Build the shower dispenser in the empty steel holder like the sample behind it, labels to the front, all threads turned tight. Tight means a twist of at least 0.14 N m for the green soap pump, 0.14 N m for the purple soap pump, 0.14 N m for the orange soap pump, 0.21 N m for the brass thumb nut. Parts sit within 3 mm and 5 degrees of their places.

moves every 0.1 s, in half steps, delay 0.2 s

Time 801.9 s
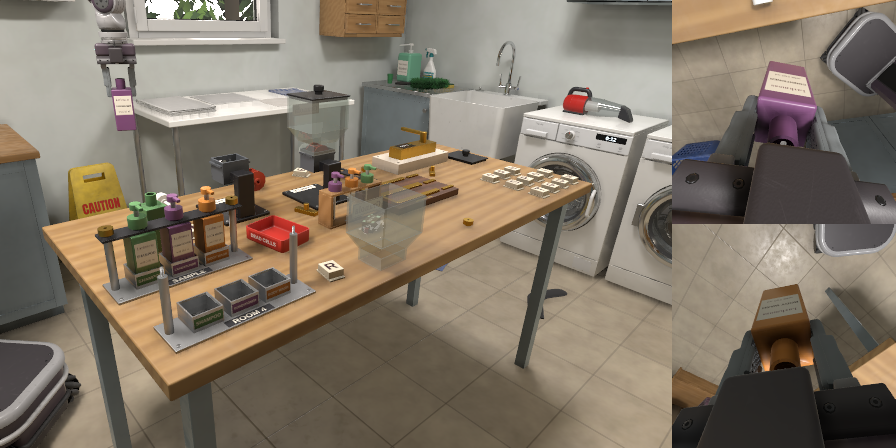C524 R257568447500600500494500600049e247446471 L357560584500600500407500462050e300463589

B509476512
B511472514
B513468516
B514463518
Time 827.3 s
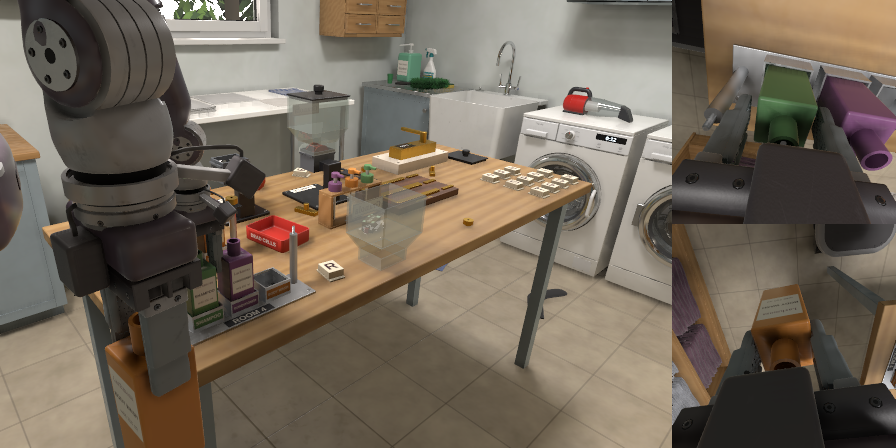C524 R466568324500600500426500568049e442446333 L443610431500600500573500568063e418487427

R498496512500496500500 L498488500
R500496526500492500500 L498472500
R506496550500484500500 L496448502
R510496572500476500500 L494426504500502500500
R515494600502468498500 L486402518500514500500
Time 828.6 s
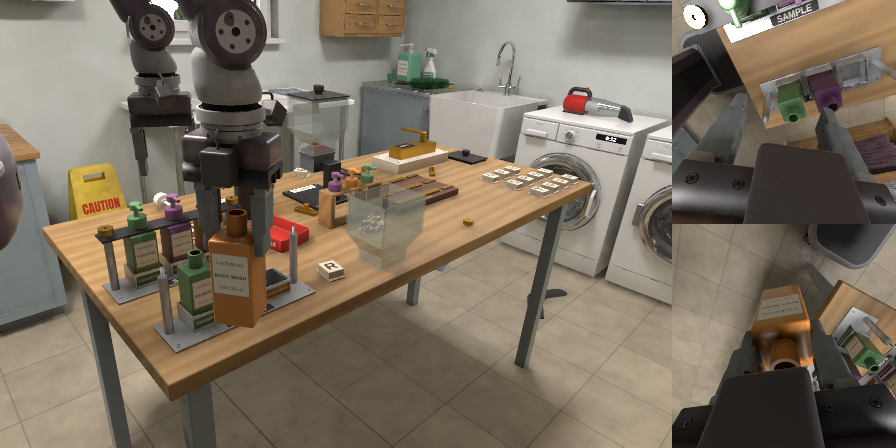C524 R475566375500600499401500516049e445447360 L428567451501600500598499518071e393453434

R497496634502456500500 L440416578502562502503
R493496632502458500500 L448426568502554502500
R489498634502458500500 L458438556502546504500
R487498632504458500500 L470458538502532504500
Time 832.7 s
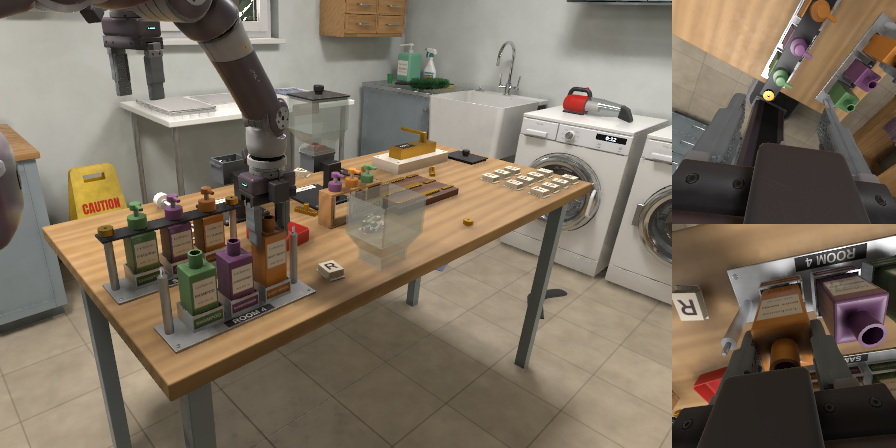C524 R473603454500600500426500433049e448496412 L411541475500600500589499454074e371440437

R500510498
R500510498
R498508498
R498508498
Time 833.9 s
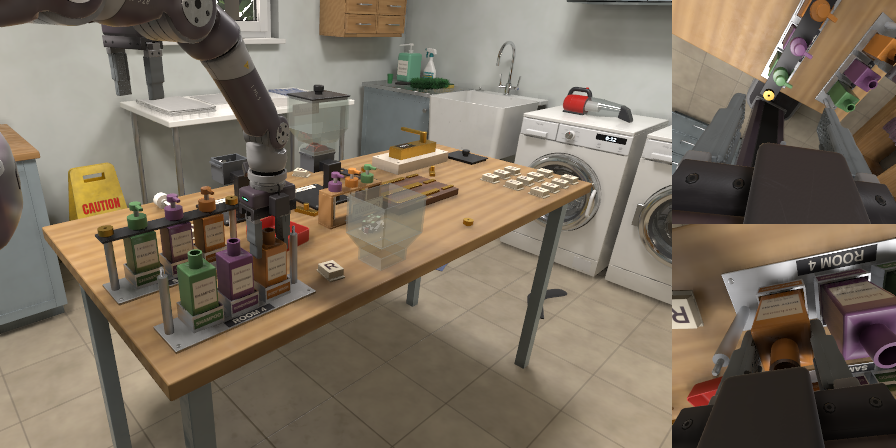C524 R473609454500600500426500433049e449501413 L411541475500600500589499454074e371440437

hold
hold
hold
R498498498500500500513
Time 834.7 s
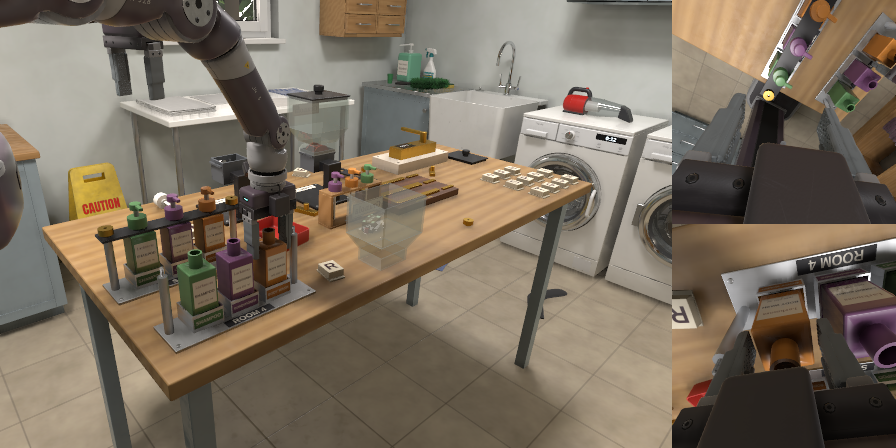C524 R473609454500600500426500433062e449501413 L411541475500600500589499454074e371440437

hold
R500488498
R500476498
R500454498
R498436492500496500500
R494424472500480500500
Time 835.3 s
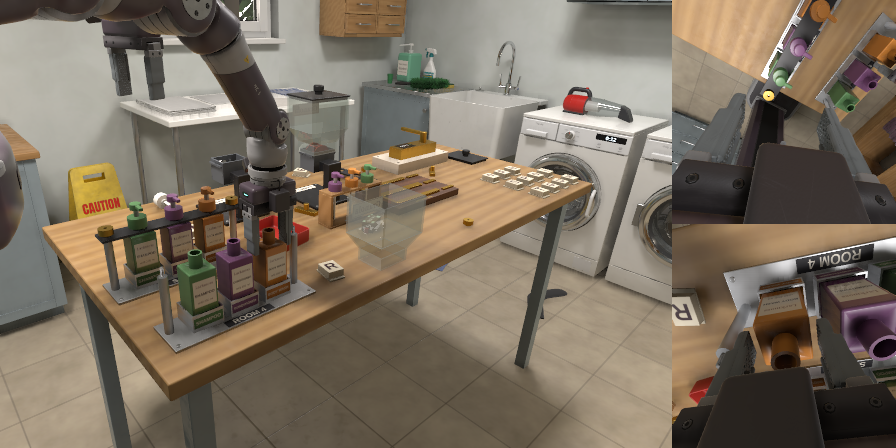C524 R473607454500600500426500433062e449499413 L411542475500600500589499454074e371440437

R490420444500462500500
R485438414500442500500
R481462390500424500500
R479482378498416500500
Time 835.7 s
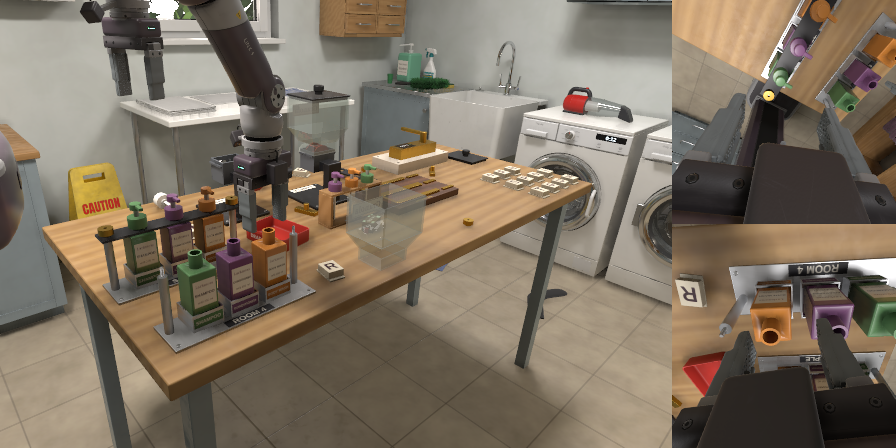C524 R472591447501600501440501420062e447484408 L411542475500600499589499454074e371440437

R481490378498414500497
R481494380498414500497
R479494384498418500500
R481496400498430500500
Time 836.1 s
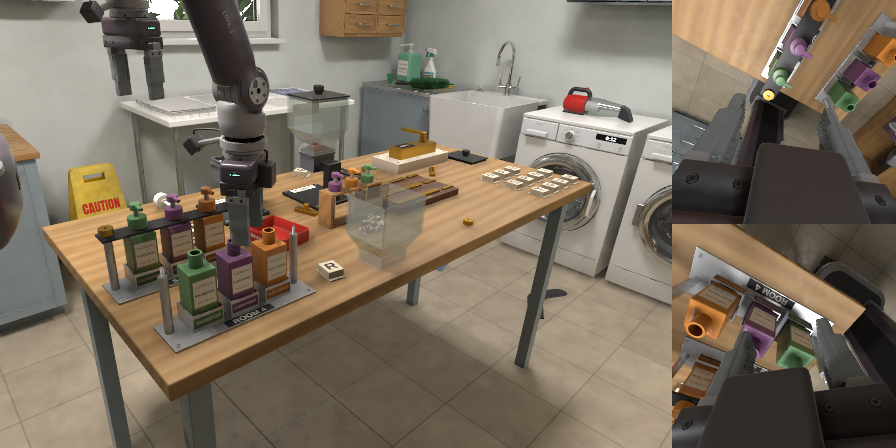C524 R468587426500600501487502401062e447470397 L411541475500600500589499454074e371440437

R486498420498444500500
R490498444498462500500
R494498464498476498500
hold
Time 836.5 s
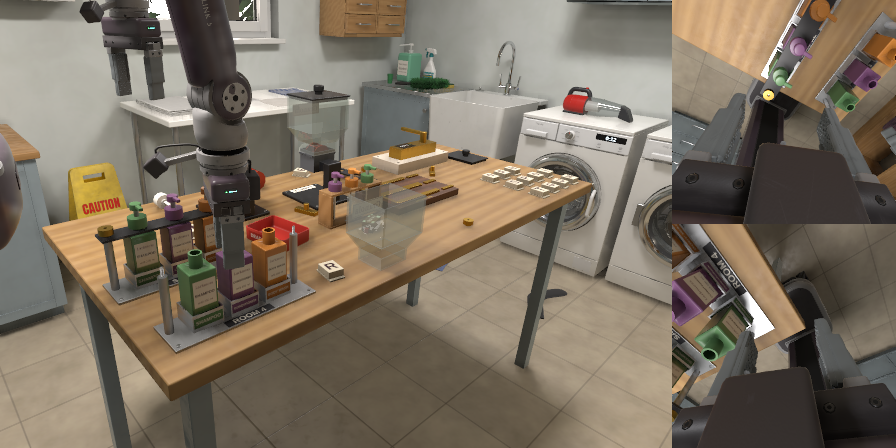C524 R464586405500600502541501409059e448464387 L411541475500600500589499454074e371440437

R498500494498496500500
R498498498
hold
hold
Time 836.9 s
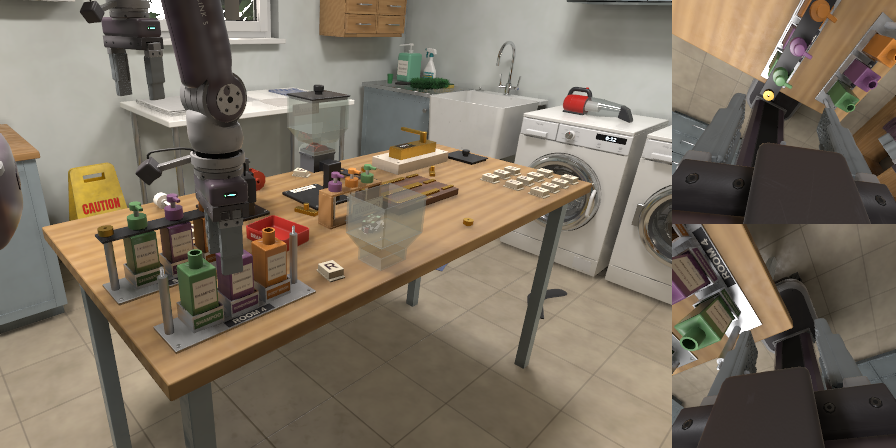C524 R464586402500600501548500412059e448463385 L411541475500600500589500454074e371440437

B500497503
B500492510
B499486517
B499481524
B499475531
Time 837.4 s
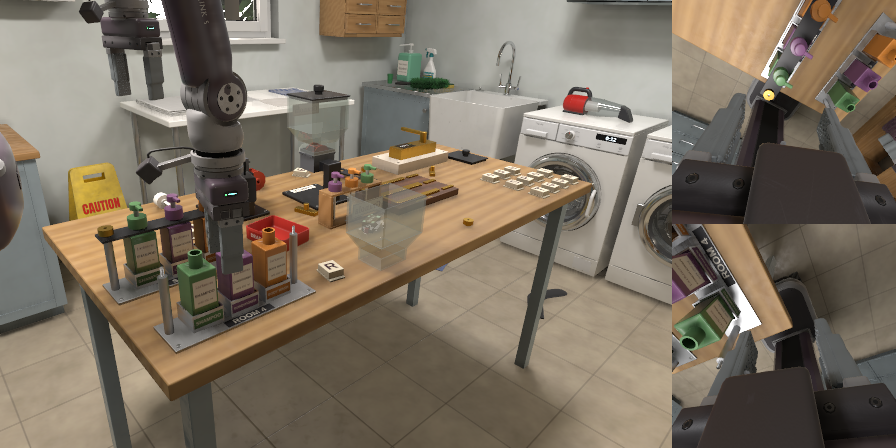C524 R464586402500600500549500413059e449463385 L410542475501600500589499455074e371440436

B500470538
B499465544
B499460550
B500455556
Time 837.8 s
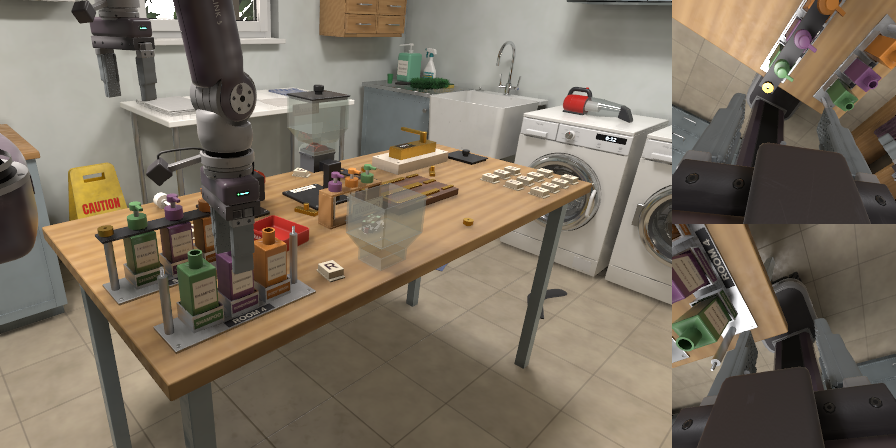C524 R467586402500600500556500417059e453463384 L408541470501600500593499463074e372440429

B500452561
B500447567
B500443572
B501440576
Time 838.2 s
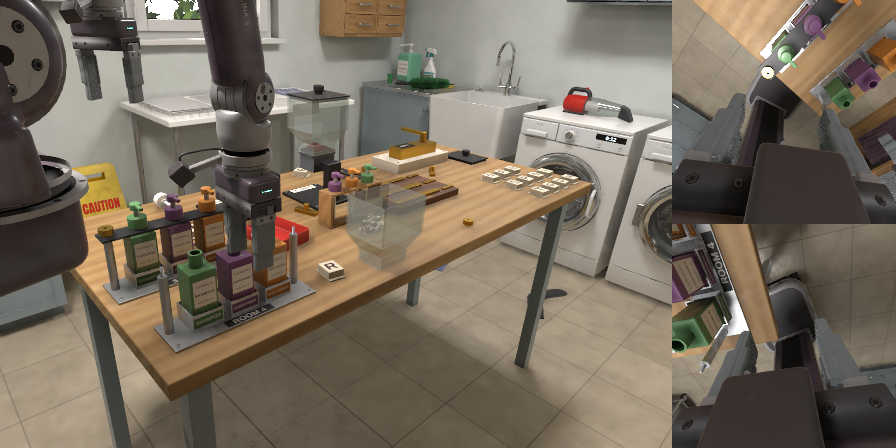C524 R473586404500600500568500427059e462463384 L404541462501600500597499478074e375440415

B501438578
B501435581
B501433583
B502431587
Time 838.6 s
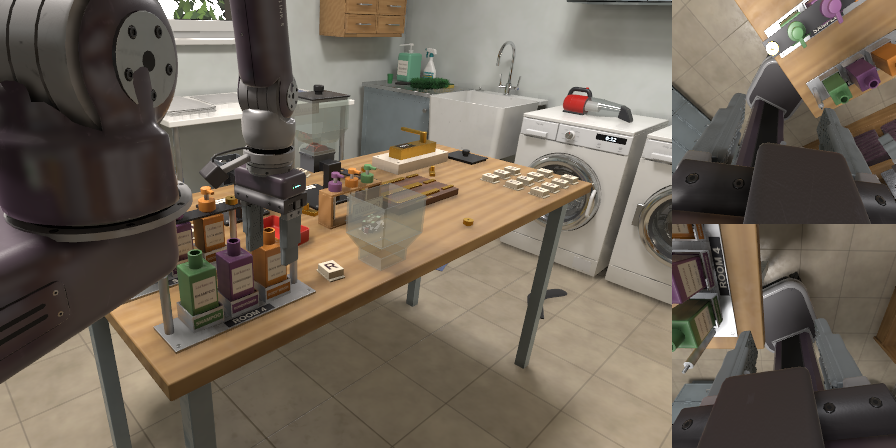C524 R481586408500600500583500444059e475463387 L401541449501600500600499499074e383440398

B502431587
B502430589
B501430589
B501431587
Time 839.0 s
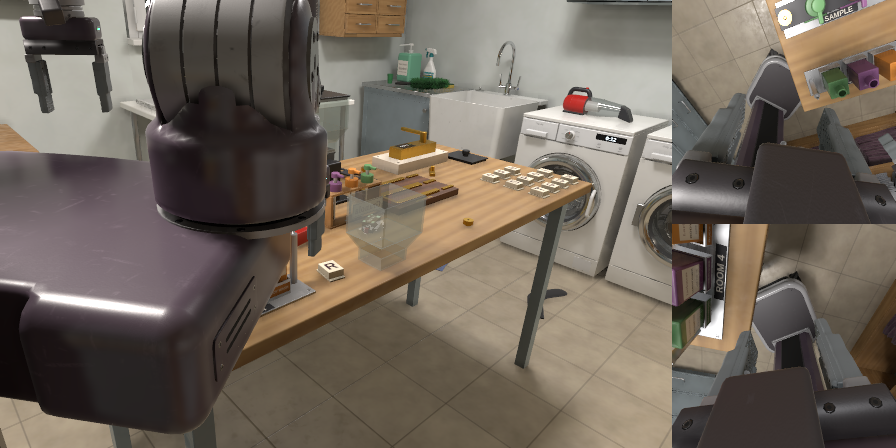C524 R489586415500600500594500466059e488463392 L401541435501600500597499524074e396440381

B501432586
B502433585
B501435582
B501436580
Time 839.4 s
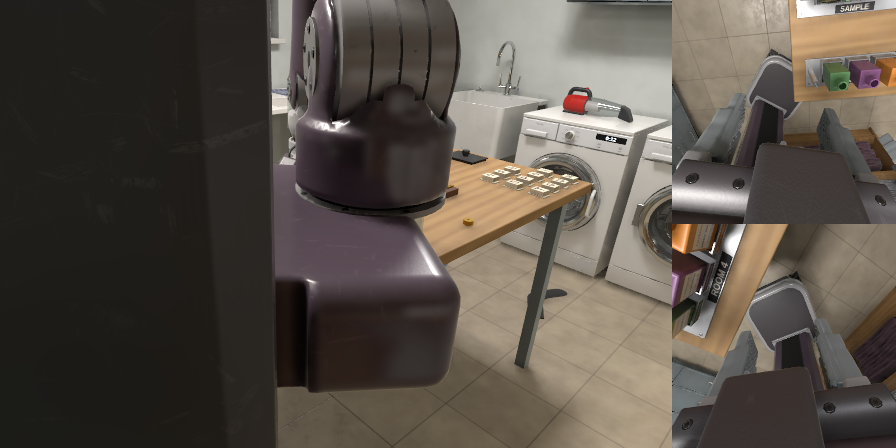C524 R494586423500600500600500491059e499463401 L404541420501600500588499548074e413440367

B501439577
B501442572
B500445568
B500450563
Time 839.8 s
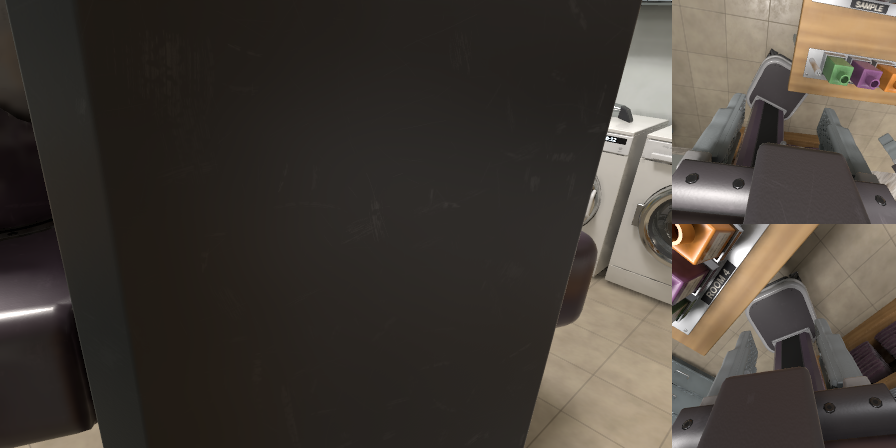C524 R497586431500600500599500511059e507463412 L410541410500600500576499565074e432440359

B500455558
B499458553
B499463546
B499468540
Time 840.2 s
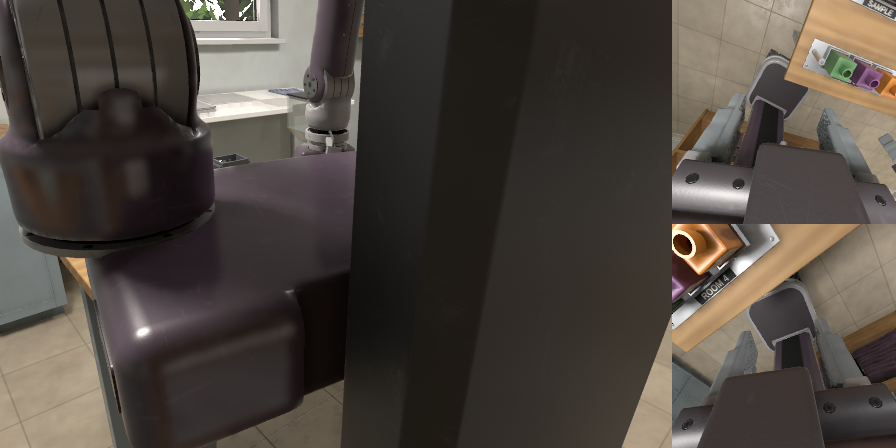C524 R499586439500600500595500530059e512463422 L417541402500600500562500578074e448440355

B500474533
B499479526
B499485519
B499490512
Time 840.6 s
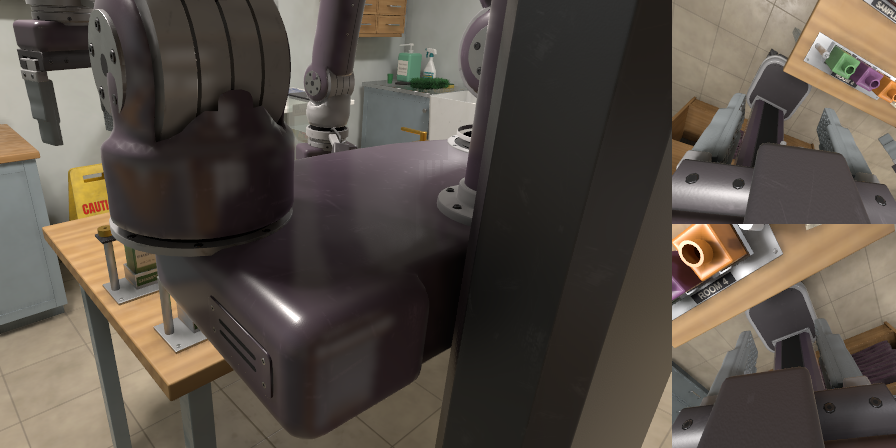C524 R499586445500600500590500543059e514463428 L423541396500600500551500586074e458440354

B500496505
hold
hold
hold
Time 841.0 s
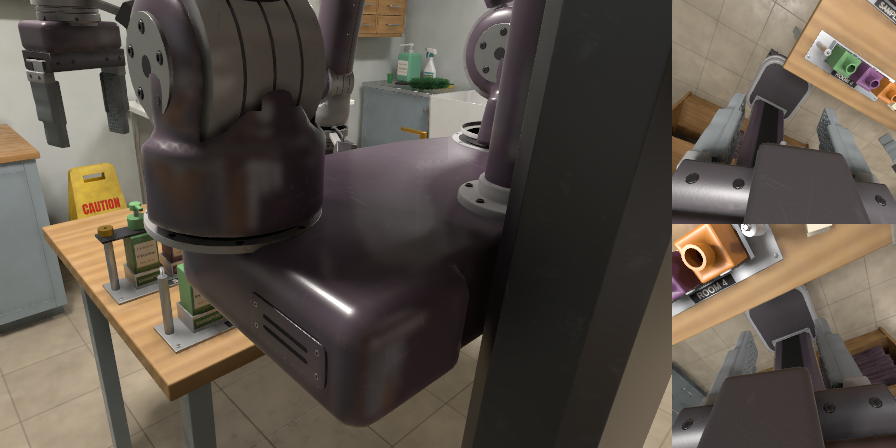C524 R499586446500600500588500547059e515463430 L425541395500600500547500588074e462440355

hold
hold
hold
B501498500
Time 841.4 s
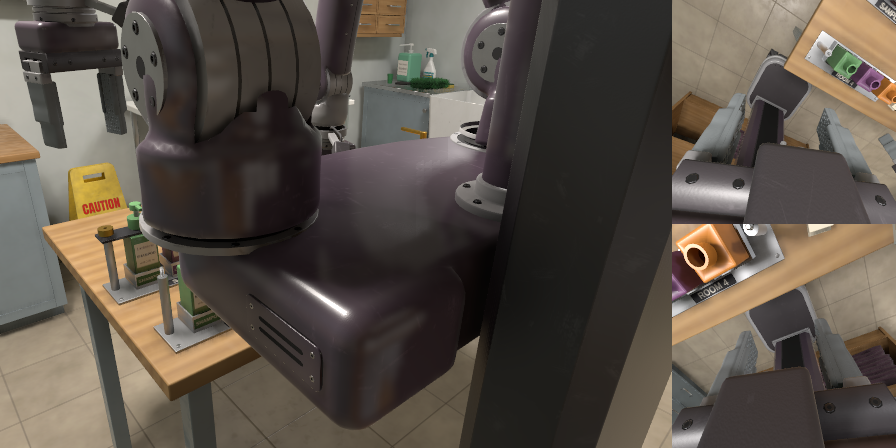C524 R498586446500600500588500547059e514463430 L424542395500600500547499588074e462440354

B503493500
B506488500
B509483500
B511479500
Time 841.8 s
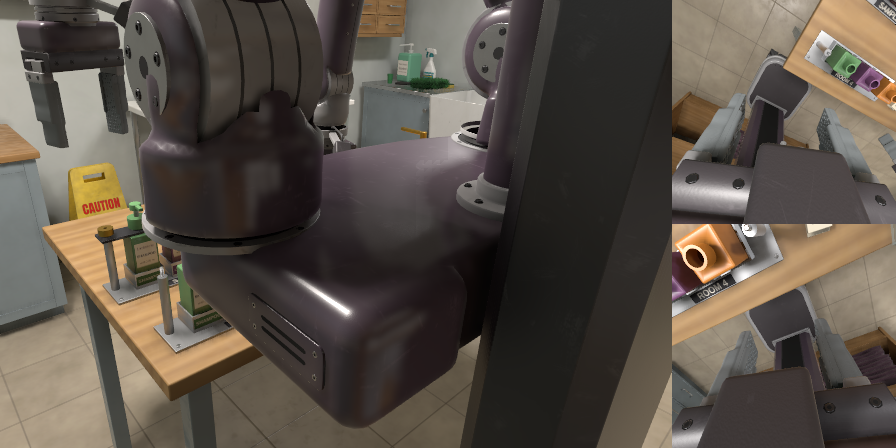C524 R499586447500600500588500547059e515463431 L425541395500600501547499588074e462440356

B513474500
B515469501
B518465501
B520461500
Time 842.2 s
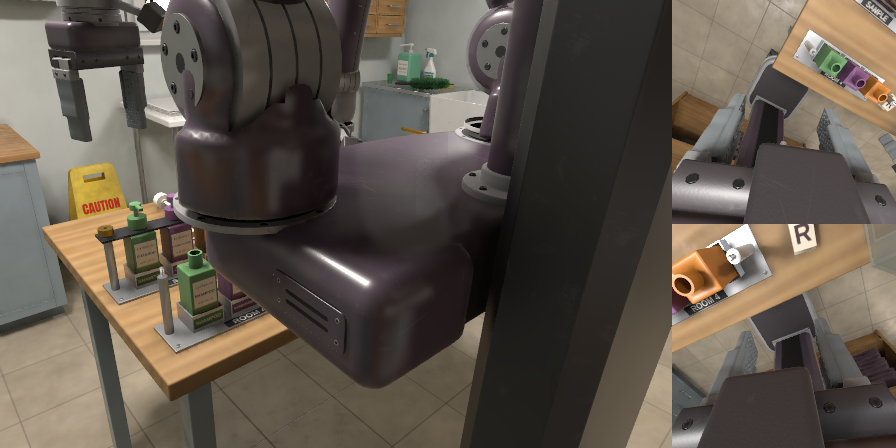C524 R502586456500600500588500547059e518463440 L428542404500600500547499588074e466440364

B522457500
B524452500
B526449501
B528446500
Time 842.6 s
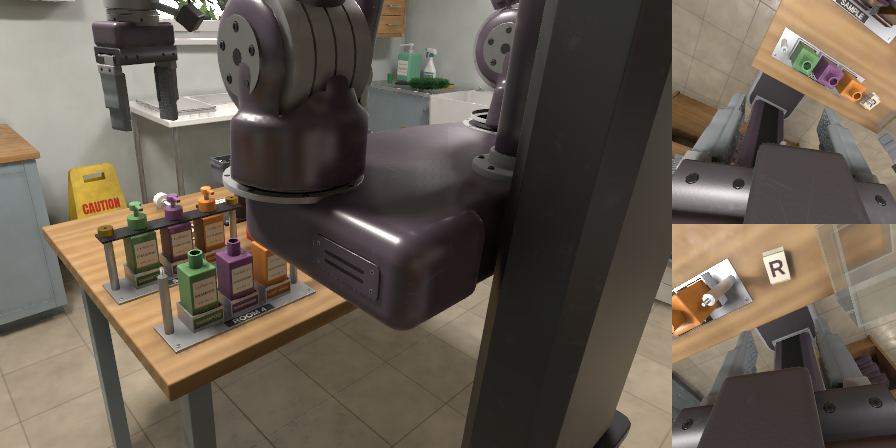C524 R509586472500600500588500547059e525463457 L435542420500600501547499588074e472440381

B529443500
B531440500
B532439501
B533436501
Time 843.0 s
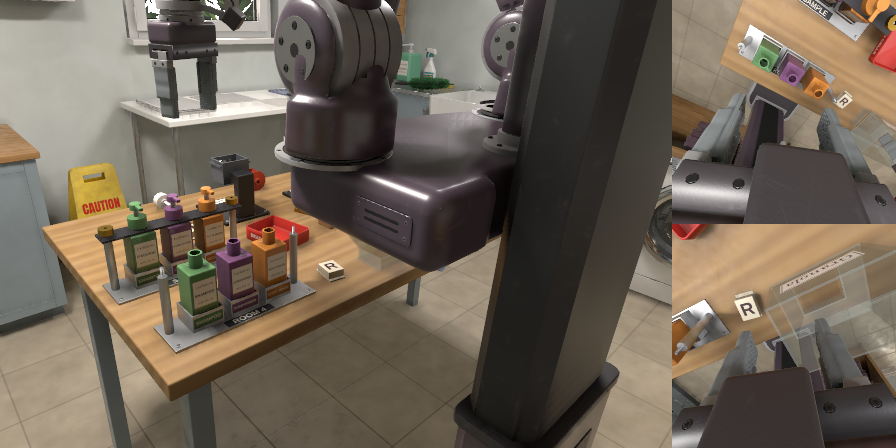C524 R518586496500600500588500547059e534463480 L444542444500600501547499588074e482440404

B533434501
B534433501
B535431500
B536430500
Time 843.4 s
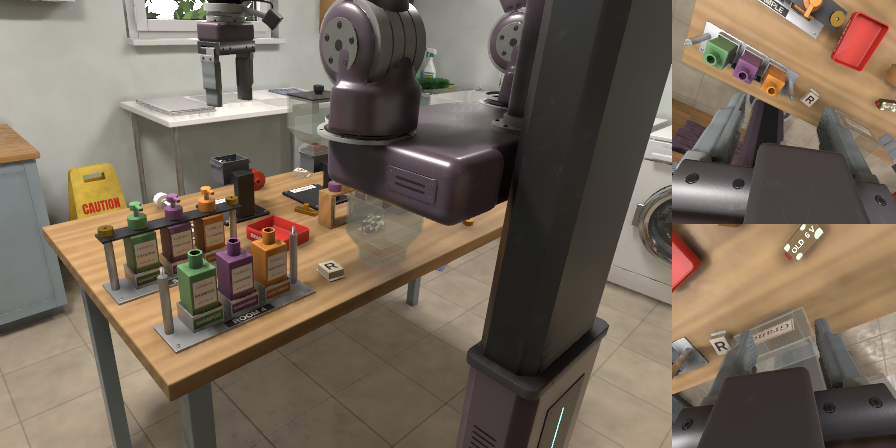C524 R529586523500600500588500547059e545463508 L455542471500600500547499588074e493440431

B535430500
B536430501
B535432501
B535432501
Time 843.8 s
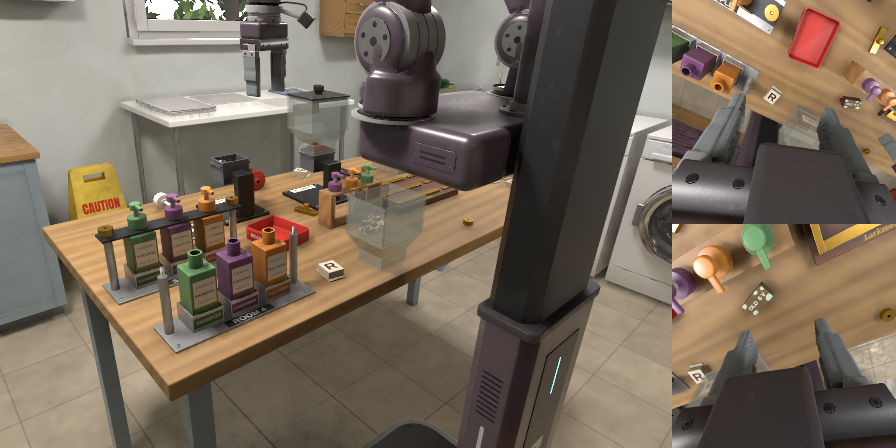C524 R541586553500600500588500547059e557463538 L467541502500600500547499588074e505440462

B534433500
B533434500
B532436500
B532438501
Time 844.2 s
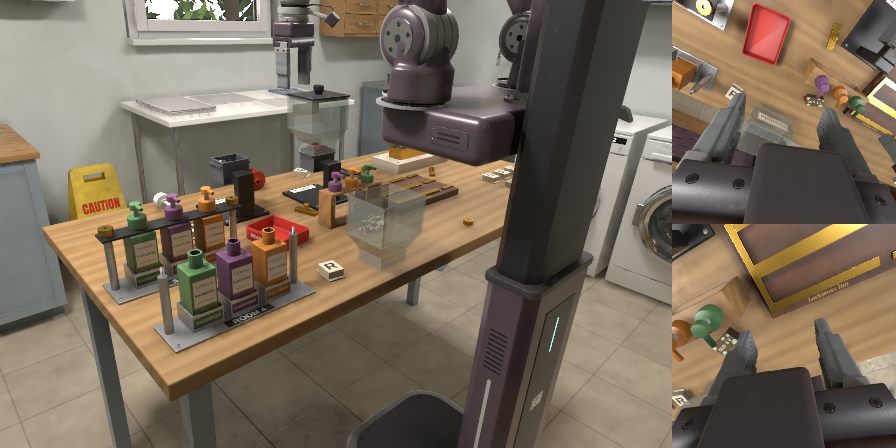C524 R553586583500600500588500547059e569463567 L479541531500600500546500589074e517440491

B531441501
B529443501
B527446500
B526449500
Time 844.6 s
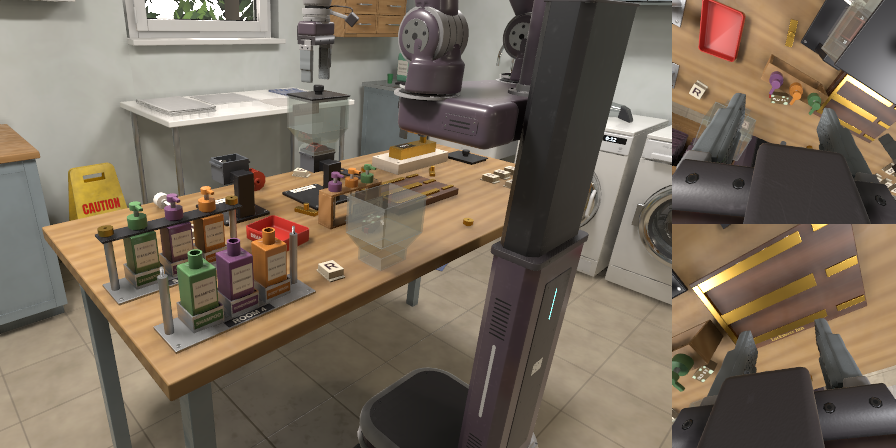C524 R563586610500600500588500547059e579463595 L490541558500600500546500589074e527440518

B524453500
B522457501
B520461501
B518465500
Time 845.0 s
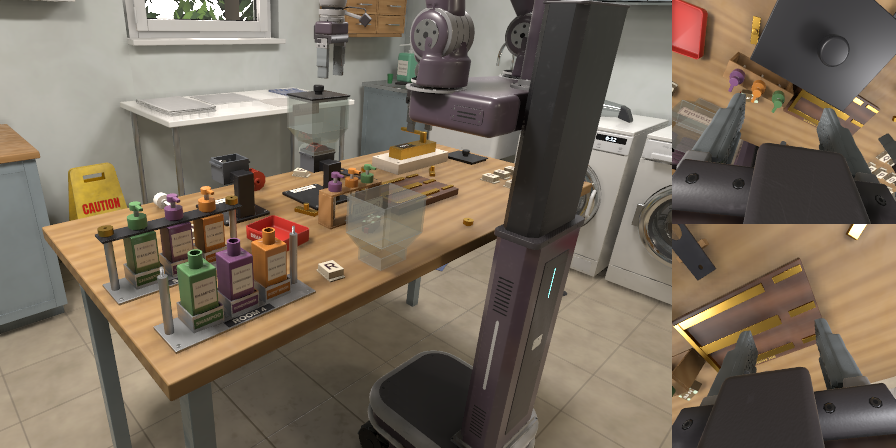C524 R572586633500600500588500548059e588463617 L499541581500600500546500589074e536440540

B515469500
B513474500
B511479500
B509483500
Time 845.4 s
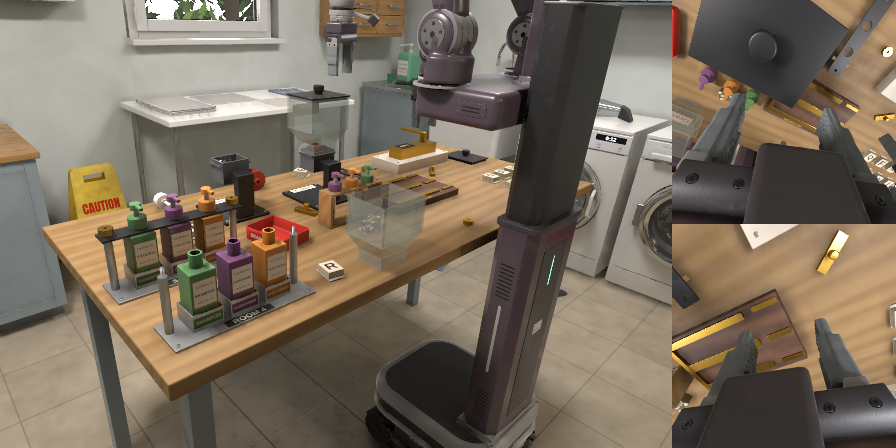C524 R578586649500600500588500548059e595463633 L505541596500600500546500589074e543440556

B506488500
B503494500
hold
hold
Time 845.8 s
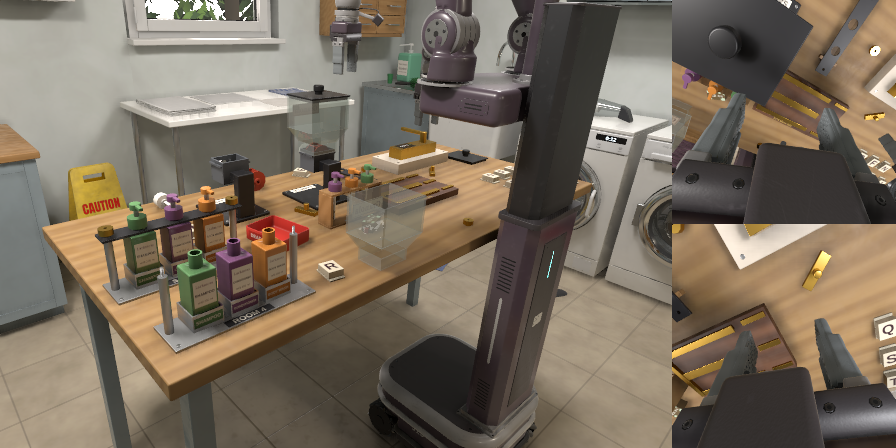C524 R581586657500600500588500548059e598463640 L508541604500600500546500589074e546440564

hold
hold
hold
hold
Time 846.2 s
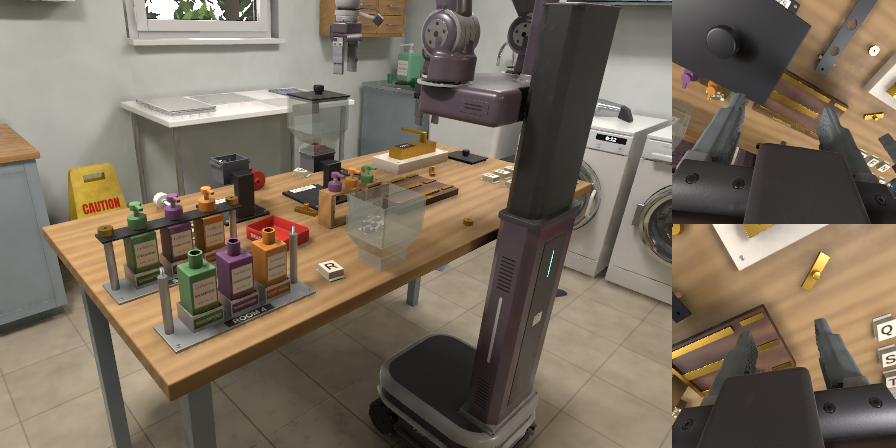C524 R581586656500600500588500548059e598463641 L508541604500600500546499589074e546440564

hold
hold
L502490502
L504484514500504500500
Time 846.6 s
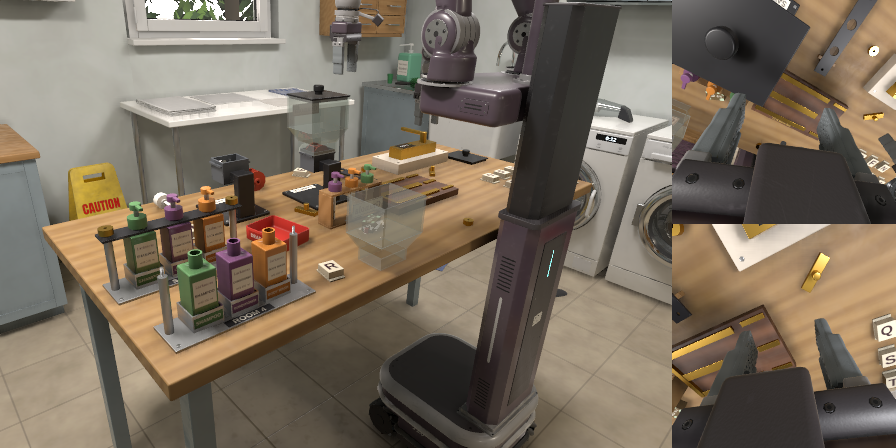C524 R581586657500600500588500548059e598463641 L508541604500600500546500589074e546440565

L508486540500510500500
L510498568500514500500
L513512594500518500500
L515526612502522500500
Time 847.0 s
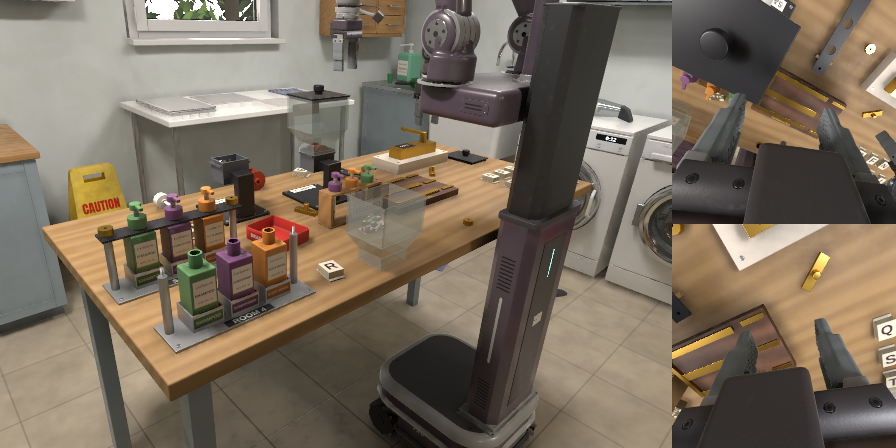C524 R581586657500600500588500548059e598463641 L508540606500600500548500588074e546441566

L517538618502524500500
L517548616502524500500
L515568602502522500500
L508590582502516500500
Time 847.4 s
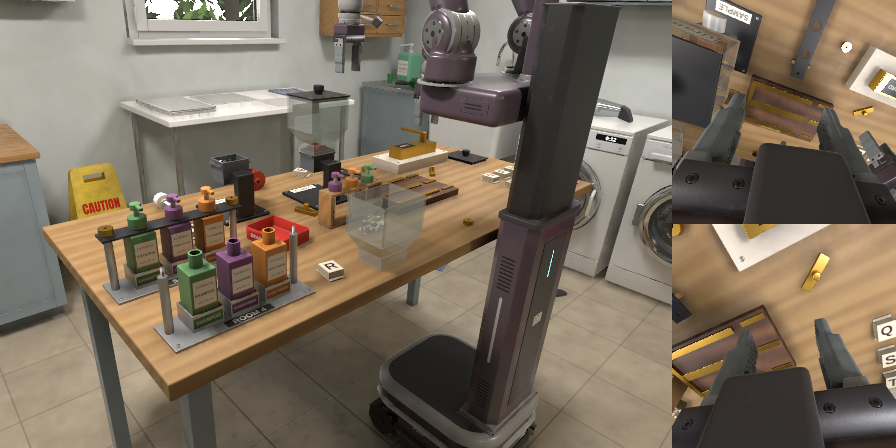C524 R581586657500600500588500548059e598463641 L511544630500600500561500579074e542448581

L502612552504510500500
L498624526
L496630510
L496628506
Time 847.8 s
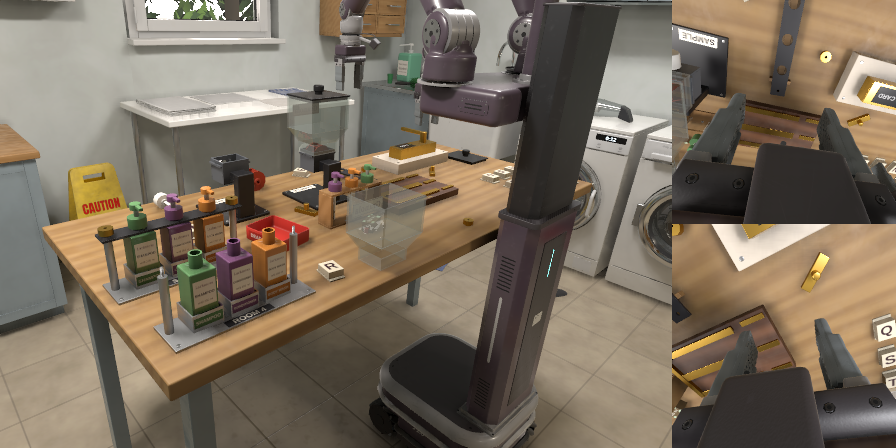C524 R582586657500600500588500548059e598463641 L513562647501600499570500571074e539464597

L496630506502500502500
L496630508
L494626510
L494624508
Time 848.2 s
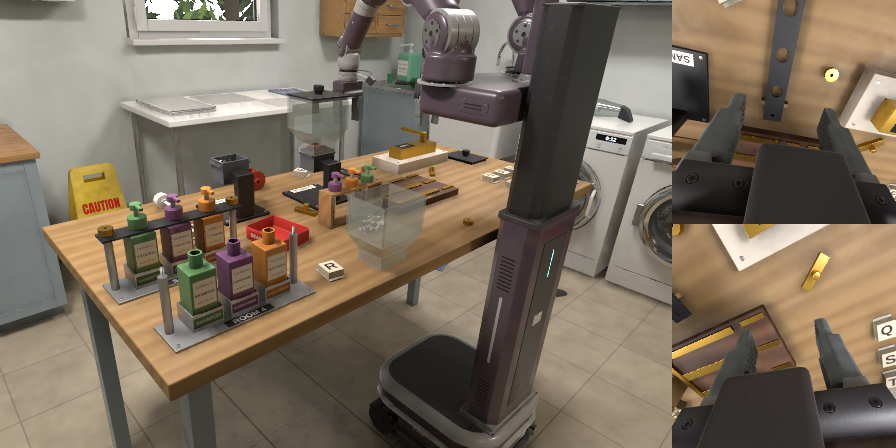C524 R581586657500600500588500548059e598463641 L512589650501600500571500571074e535482606

L496608506
L498586504
L498558502
L498536500
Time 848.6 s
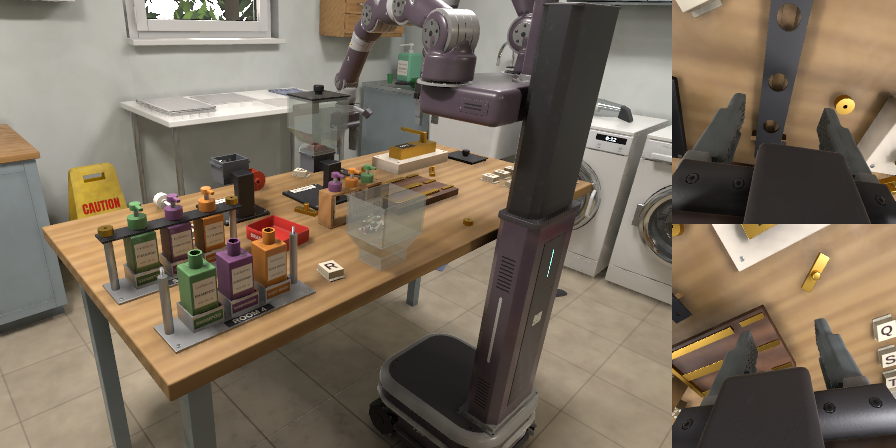C524 R581586657500600500588500548059e598462641 L511612652501600499571500571074e532505611

L498516498
L500504498
hold
hold
